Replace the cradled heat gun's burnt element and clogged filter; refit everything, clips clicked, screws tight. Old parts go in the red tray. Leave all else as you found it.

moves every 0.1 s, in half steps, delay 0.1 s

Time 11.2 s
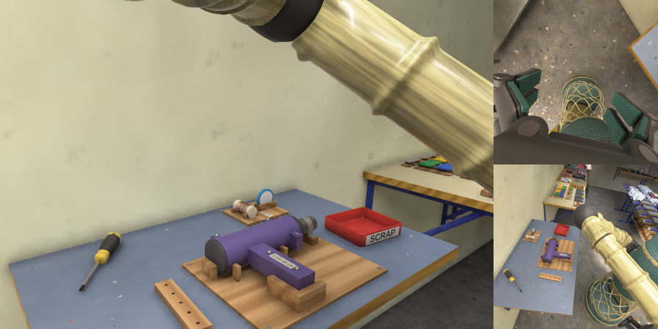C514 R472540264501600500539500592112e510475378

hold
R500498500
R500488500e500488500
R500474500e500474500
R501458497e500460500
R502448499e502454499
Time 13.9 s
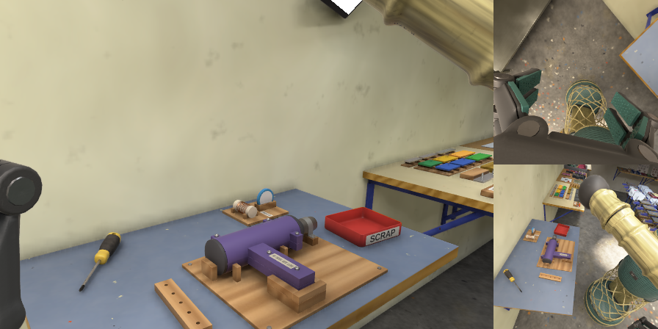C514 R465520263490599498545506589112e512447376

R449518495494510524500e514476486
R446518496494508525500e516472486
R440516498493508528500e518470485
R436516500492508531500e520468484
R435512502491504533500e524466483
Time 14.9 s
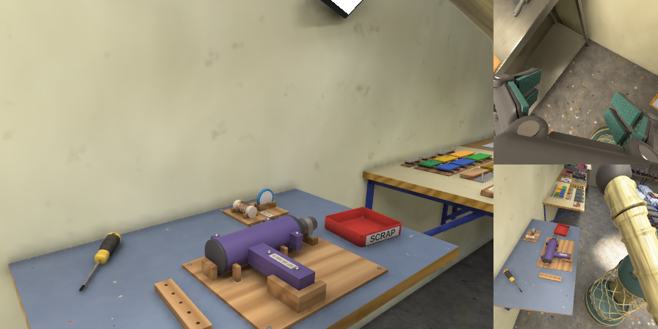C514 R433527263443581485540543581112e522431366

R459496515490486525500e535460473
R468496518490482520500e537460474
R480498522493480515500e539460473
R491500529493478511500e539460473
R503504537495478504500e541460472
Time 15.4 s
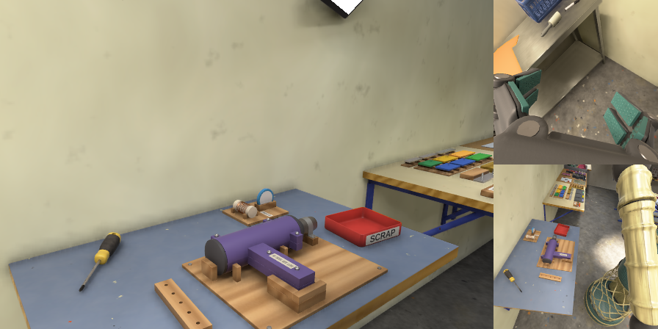C514 R424527268433567469519556581112e532420359

R513508548497478499500e544462474
R521512565502478493500
R532514588503482486500e553462475
R538514618504490482500e555464482
R546514651506498475500e561466491
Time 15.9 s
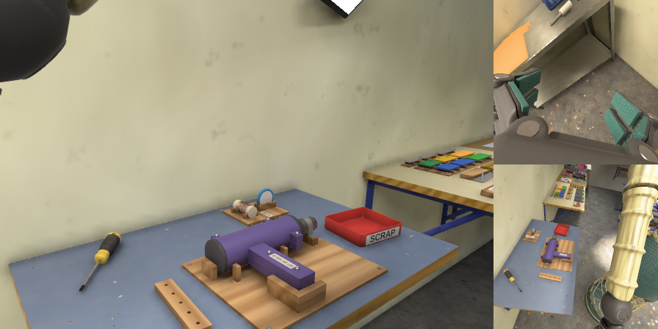C514 R430530286444570457506556583112e545411355

R551512677507508472500e560470502
R556510692508518469500e560474513
R562508697508524469500e558478520
R572510695506528470500e557484522
R583512689506530470500e555486523
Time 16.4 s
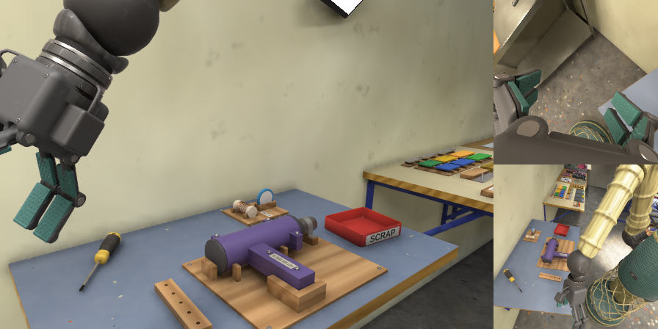C514 R445533335459584466530548583112e561405362

R593512681508532469500e552488522
R601512670508532469500e549490518
R607512655508532469500e547492517
R610512641508532469500e544494516
R612512630506530470500e540496516
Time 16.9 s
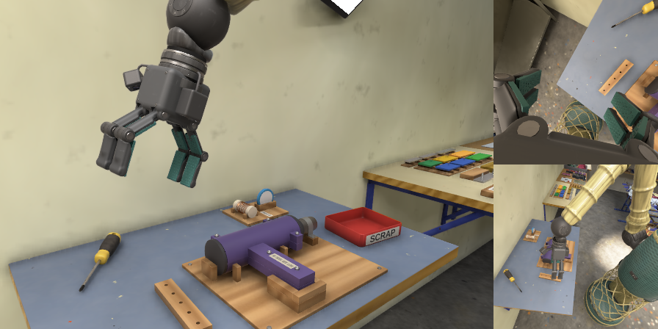C514 R471536380475595479563532571112e576403371

R610510616507528472500e537496514
R607510602508528474500e533498514
R601510587506526476500e529498511
R593508575505524477500e525500510
R584506563505520479500e520500510
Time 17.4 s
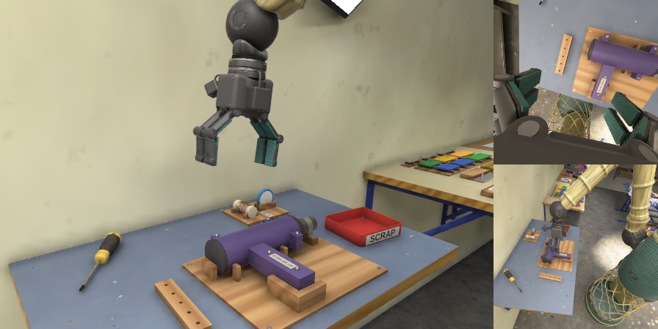C514 R500539408494599487584512553112e587403377

R572506553505518483500e517500507
R562504542505514485500e514500503
R549504531504512488500e510502503
R534504524503510490500e505500502
R520502514e501500502
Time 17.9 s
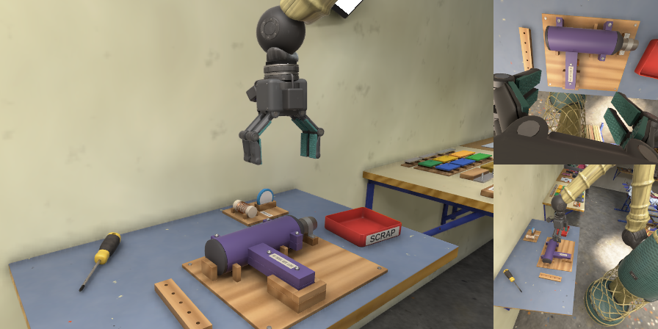C514 R518541420506599490591499541112e592404379

R508500506501502497500
hold
hold
hold
R500500500
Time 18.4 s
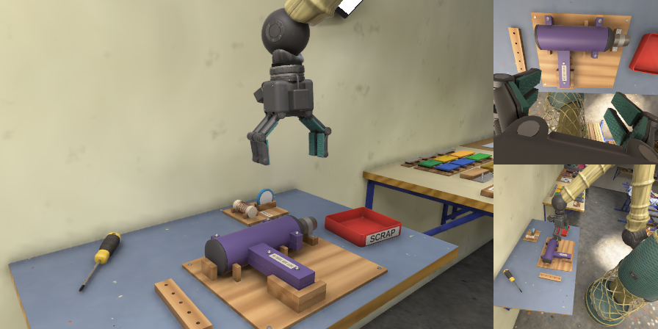C514 R520541422508599490592497539112e592403379

R500498500500500500460
R500498500500500500460
R497500499500500500460
R497500499500500500460
R499500498500500500477
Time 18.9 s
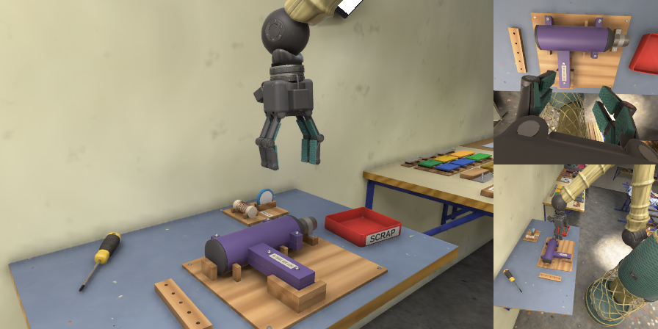C514 R520541422508599490592497539066e591404379

hold
R500498500
hold
hold
hold
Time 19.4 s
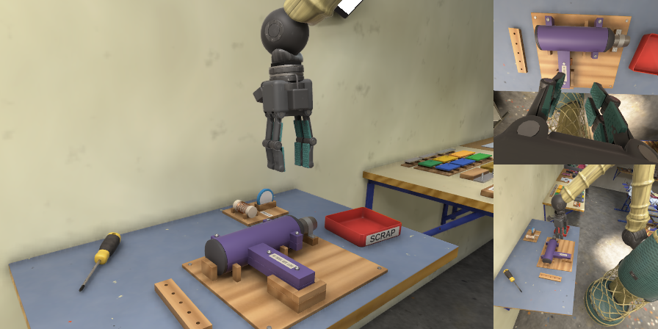C514 R520541422508599490592497539048e592404379

R485504501500488500500
R469510507501476502500
R443520514501458502500
R426526518501440502500e465538562
R412530521501430504500e460546572
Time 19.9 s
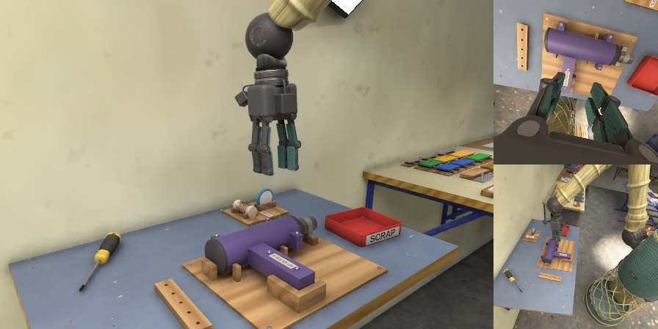C514 R509544425509599493576498565048e586409388

R406530523501426504500e455552571
R404530522499424504500e452554568
R404532522499424504500e451558564
R404532522500424506500e451560560
R402530522500424506500e450564556
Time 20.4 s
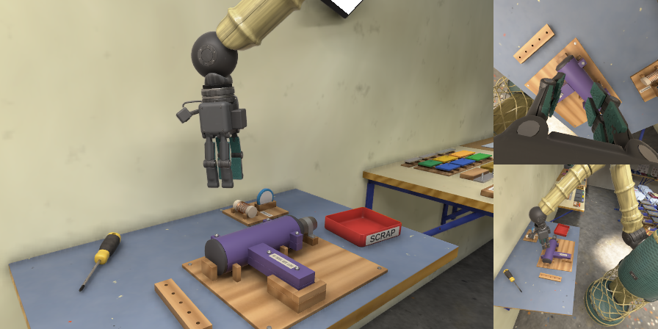C514 R484553431508600498516500599048e572424405

R402530522499422504500e449566552
R404532522501422504500e447568549
R402532522501424504500
R404530522499424504500
R404530522498422505500
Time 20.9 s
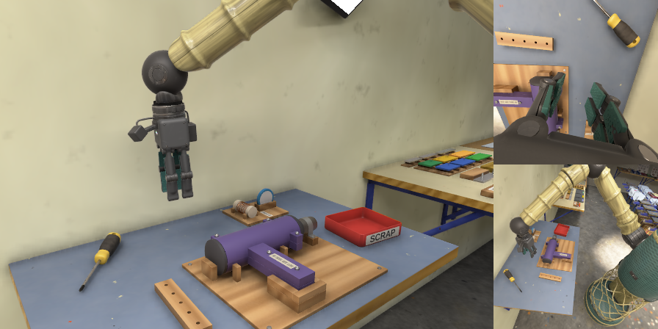C514 R457561437505600502448501585048e557443417

R404532522499422504500
R402532522499424503500
R401532521499424503500
R403532520497422503500e438588516
R409534520497426503500e438588510
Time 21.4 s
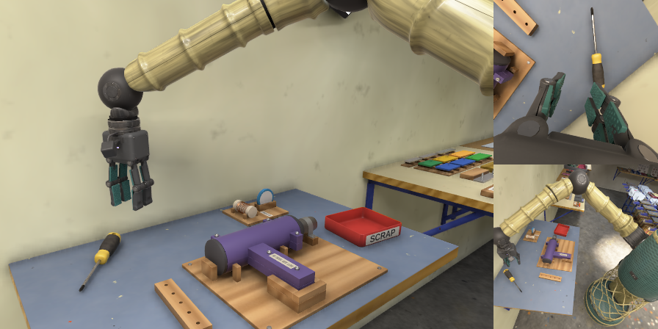C514 R431570443502600501405501530048e540464423

R430546517499444503500e448576502
R454556508501464502500
R477550502501482502500
R493536498
R499500498497498497500 B500500500
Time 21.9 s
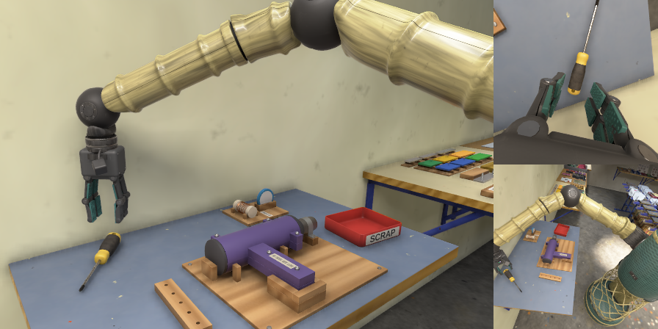C514 R422577446500600501400500503048e532476423

R497506499
R499504498499500498500
hold
hold
R499516498504498501500
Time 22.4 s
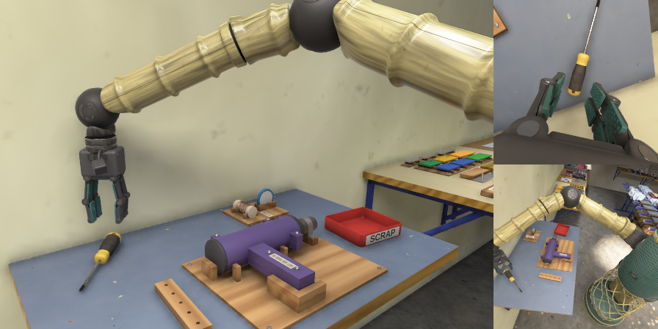C514 R422578446501600501400501502048e531477423

R498536501507496502500
R499552498509496501500
R499558498509496501500
R499552498506498500500
R500540500
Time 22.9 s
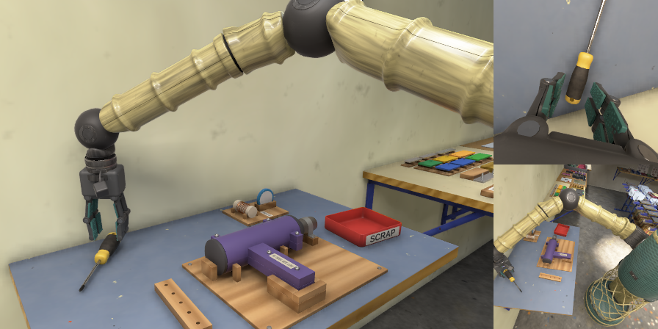C514 R421591446500600507400500499048e527480421

R502522499
hold
hold
hold
hold
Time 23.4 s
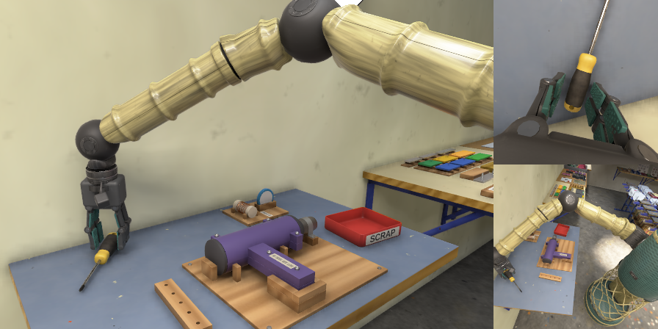C514 R422594446500600507400500500048e527481421

hold
R500500500
R499504498
R499508498
R500510500
R500510500
R499510498
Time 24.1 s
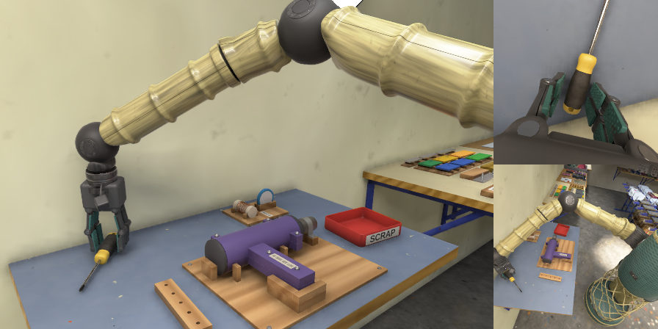C514 R421596446500600507400500500048e526482421

R499510498
R499510498
R500510500
R500510500e504510505
R500500500e502498499
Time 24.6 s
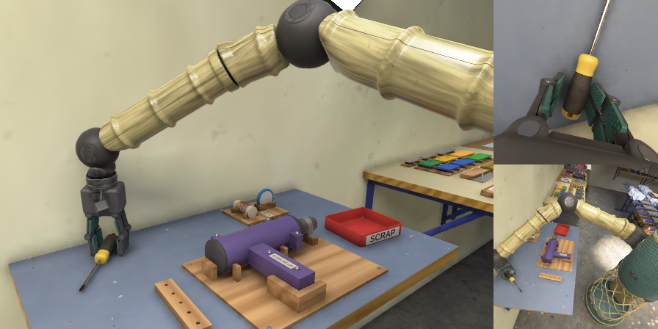C514 R421598446500600507400501500048e526484422

hold
hold
hold
hold
hold
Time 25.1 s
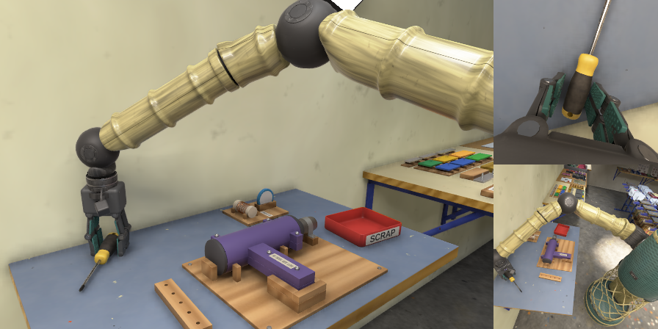C514 R421598446500600507400501500048e525484421

R499498498501498502500
R499496498501498502480
hold
hold
hold
hold
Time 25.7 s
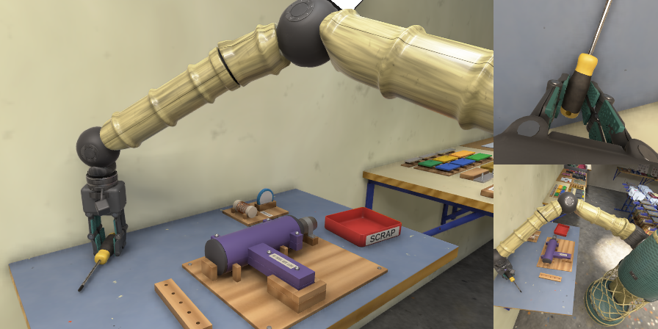C514 R421598446500600508400500499033e526483421

R500500500500500500493
R500500500500500500504
hold
hold
hold
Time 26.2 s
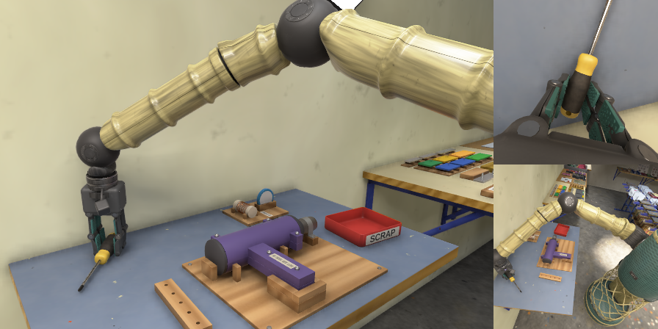C514 R421598446500600507400500499033e526483421

hold
R504486494500500500506
R510470486502500499500
R517446475504502501500
R520430467508506499500
R516426467524518496500
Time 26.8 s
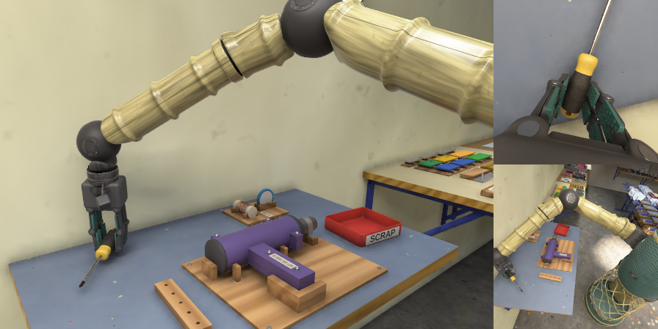C514 R424590442499599510400499500033e529473419

R508430469540528494500e468414416
R501438474552532490500e446430396
R501446480557534488500e426450378
R500450483560532485500e413470363
R500454483561528480500e410494360
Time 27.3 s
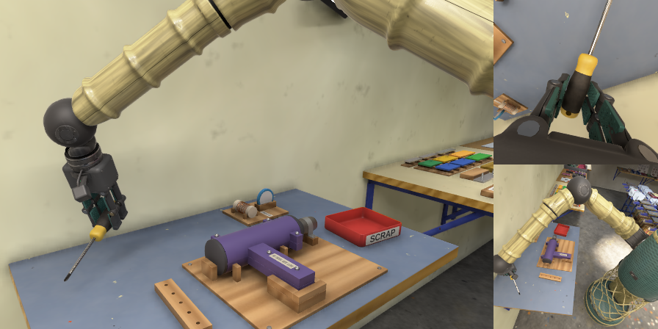C514 R426574436513587548403501526033e515456392

R500454483563526475500e406520362
R502454482566526472500e406546368
R500454481568524469500e411568377
R500456481569522467500e420586390
R500464481566518464500e430598411
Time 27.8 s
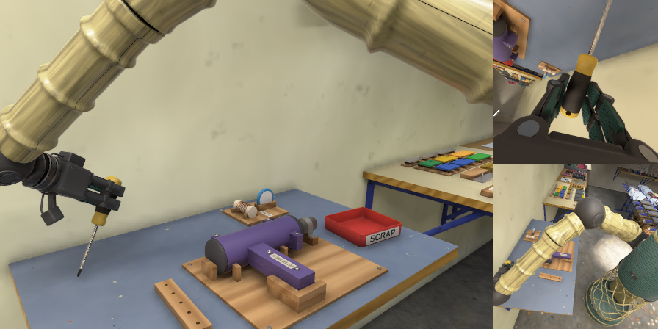C514 R427562433544541580412501548033e493468359

R498476484562514465500e441606430
R498492488551508471500
R499506492537504478500
R501506496521502486500
R501504497
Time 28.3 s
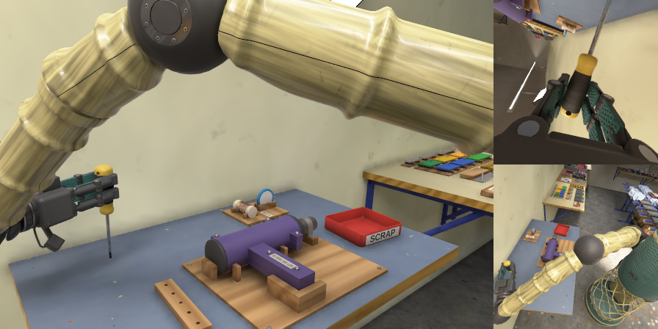C514 R426559430555491583417499555033e483489348

hold
hold
hold
R500504500
R500508500
R500510500
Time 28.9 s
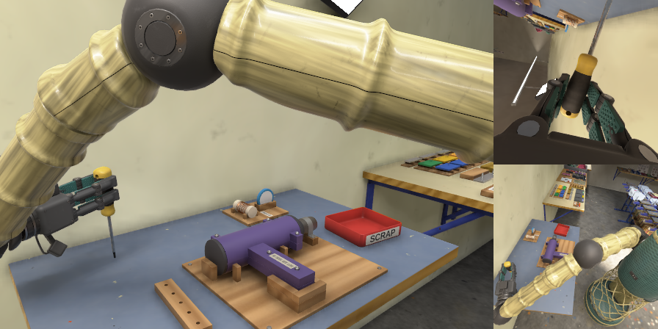C514 R426560430555490583417500555033e482490348

R500510500
R502510499
R502510499
R500510500
R500498500
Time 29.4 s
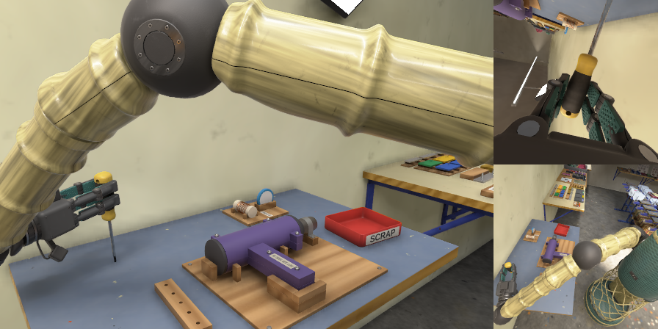C514 R427562430555489583417499555033e482492348

hold
hold
hold
hold
R500500500
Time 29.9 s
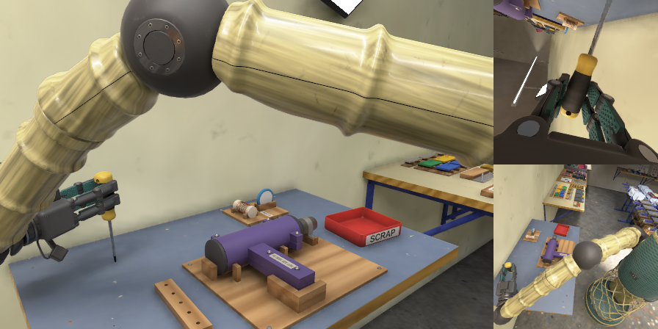C514 R427562430555490583417500555033e482491348

R499500496
R495502491
R490504484
R489504481
R485506476494498502500
R481508471487498507500
